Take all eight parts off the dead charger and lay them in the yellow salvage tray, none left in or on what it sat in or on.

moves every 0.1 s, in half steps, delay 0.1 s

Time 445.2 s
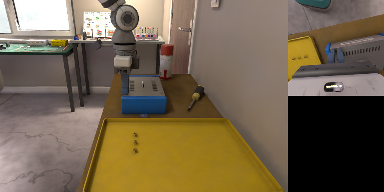C524 R485566403500600500497500600008e427437383

R498498500500386502500
R498498500500386502500
R498498500500386502500
R498500500500386502500
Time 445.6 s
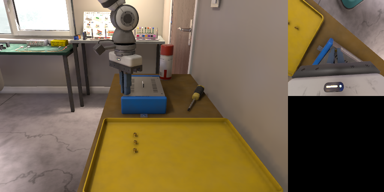C524 R485566403500600500418501557008e427437383

R498498500502386502500
R498498500502384502500
R498498500500384500500
R498498500500386500500
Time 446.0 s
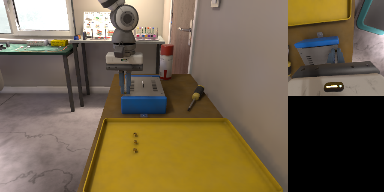C524 R485566403500600500403500477008e427437383

R500498500500386502500
R500498500502386502500
R500498500502386500500
R500498500502388500500
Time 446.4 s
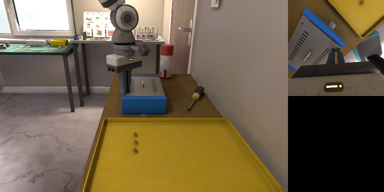C524 R485566403500600500451500413008e427437383

R500500500500404500500
R500500500500424500510
R500500500502456500506
hold
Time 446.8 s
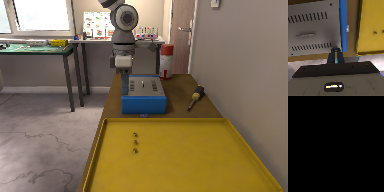C524 R485566403500600500513500401008e427437383

R500500502500498500500
R500498500500504500500
R500498500500522500500
R500500500500548500500
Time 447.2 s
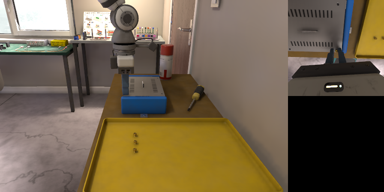C524 R485566403500600500513500401014e427437383

R500500500500578500500
R500500500500600500500
R498500500500612500500
R498500500498614500500
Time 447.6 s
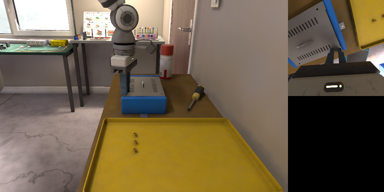C524 R485566403500600500464500407014e427437383

R500500500498614500500
R500498500500614500500
R500500500500614500500
R500500500500614500500
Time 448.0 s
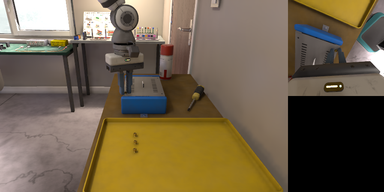C524 R485566403500600500407500463014e427437383

R500500500498614500500
R500498500498614500500
R500498500500614500500
R500500500500614500500
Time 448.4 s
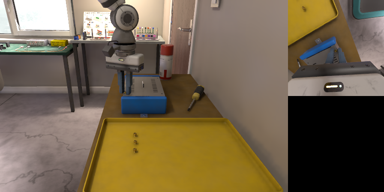C524 R485566403500600500415500553014e427437383

R500500500500616500500
R500500500500612500500
R498500500500590500500
R500500500498566500500
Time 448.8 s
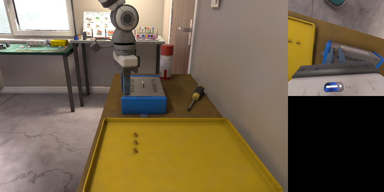C524 R485566403500600500471500596014e427437383

R500500500498536500500
R500500500500512500500
hold
R500498500500500500486
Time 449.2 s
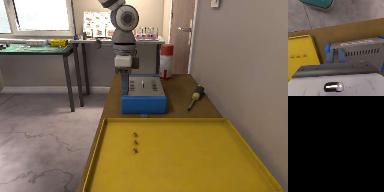C524 R485566403500600500502500600014e427437383

hold
hold
hold
hold
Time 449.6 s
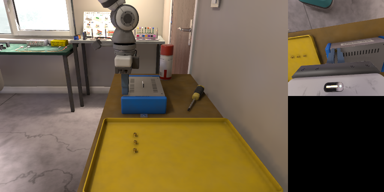C524 R485566403500600500502500600008e427437383

hold
R500500500502476500500
R500500500502450500500
R500500500500422500500
R500500502500400500500
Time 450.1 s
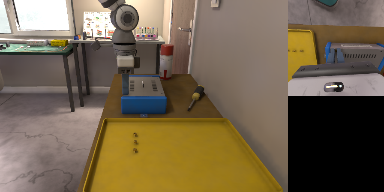C524 R485566403500600500470500595008e427437383

R500498502502388500500
R498498502502386500500
R498498502502386500500
R498498502502386500500
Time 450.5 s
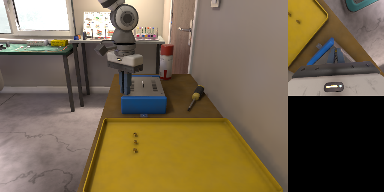C524 R485566403501600500410501543008e427437383

R498498502500386502500
R498496502500386502500
R498496502500384502500
R498496502502384502500
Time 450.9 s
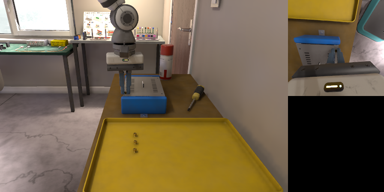C524 R485566403501600499407500462008e427437383

R498496502502386502500
R498496502500386502500
R498494502500386500500
R498496500502390500500
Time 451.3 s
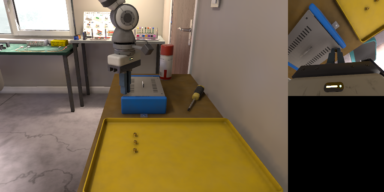C524 R485566403500600499466500406008e427437383

R498498500502410502500
R500498500500434500500
R500500500500464500500
hold
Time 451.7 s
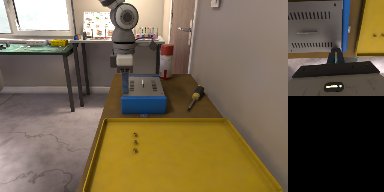C524 R485565403500600500515500401008e427436383

R500500500500498500500
hold
R500498500
R500488500
R500476498500506500500
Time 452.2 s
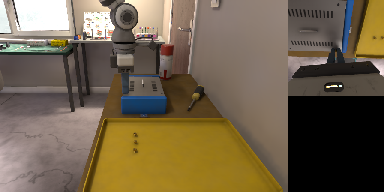C524 R485565403500600500516500401008e427436383

R501464492500528500500
R505458482500554500500
R510464469500578500500
R513476459500594500500
